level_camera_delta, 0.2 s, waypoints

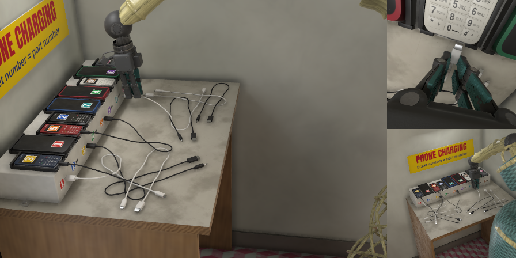R -228 745 1466, 10 99 -1, 17 0 99, 15. Base. Camera 802, -2 52 85, 100 4 0

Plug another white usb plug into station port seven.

R493501501500500500485 B500500500
